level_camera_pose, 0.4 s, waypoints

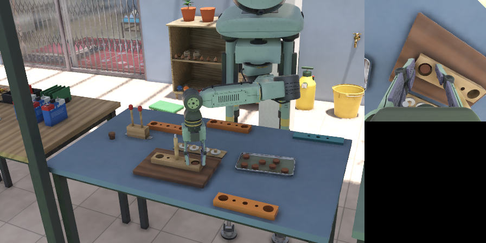R 6 763 1315, 0 100 0, -100 0 -8, 46. Base. Camera 826, -2 42 91, 100 6 0
R501691579500600500400500492046 B500500500

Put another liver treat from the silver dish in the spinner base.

R510679580500600500400500494046
